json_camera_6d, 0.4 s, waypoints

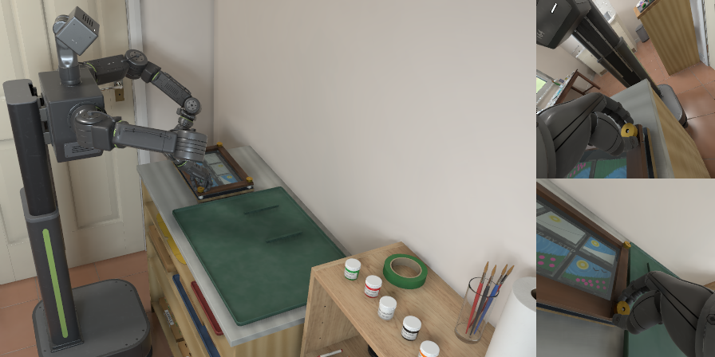R -252 37 2032, -6 85 52, 99 -1 12, 18, tips 14 24 104, 20 54 105, 5 56 105, -8 36 47, -18 35 42. L -390 -116 2265, -6 85 52, 64 -37 68, 18, tips 12 -24 104, 20 -53 105, 5 -55 105, -8 -36 47, -18 -35 43. Base. Camera 2000, 6 -85 -52
{"right": {"position": [-0.252, 0.037, 2.032], "rotation": [-0.105, -0.525, 0.844, 0.993, -0.005, 0.121], "gripper": 0.018, "thumb": [0.014, 0.024, 0.104], "index": [0.020, 0.054, 0.105], "middle": [0.005, 0.056, 0.105], "ring": [-0.008, 0.036, 0.047], "little": [-0.018, 0.035, 0.042]}, "left": {"position": [-0.390, -0.116, 2.265], "rotation": [-0.769, -0.372, 0.520, 0.637, -0.370, 0.677], "gripper": 0.018, "thumb": [0.012, -0.024, 0.104], "index": [0.020, -0.053, 0.105], "middle": [0.005, -0.055, 0.105], "ring": [-0.008, -0.036, 0.047], "little": [-0.018, -0.035, 0.043]}, "base": [0.000, 0.000, 0.000]}

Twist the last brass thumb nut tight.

{"right": {"position": [-0.252, 0.037, 2.031], "rotation": [-0.654, -0.426, 0.625, 0.754, -0.302, 0.584], "gripper": 0.023, "thumb": [0.014, 0.021, 0.104], "index": [0.020, 0.057, 0.104], "middle": [0.005, 0.058, 0.105], "ring": [-0.009, 0.035, 0.047], "little": [-0.018, 0.035, 0.043]}, "left": {"position": [-0.388, -0.115, 2.264], "rotation": [-0.994, -0.099, 0.048, 0.092, -0.513, 0.854], "gripper": 0.023, "thumb": [0.012, -0.020, 0.104], "index": [0.020, -0.056, 0.105], "middle": [0.005, -0.058, 0.105], "ring": [-0.009, -0.035, 0.047], "little": [-0.018, -0.034, 0.043]}, "base": [0.000, 0.000, 0.000]}
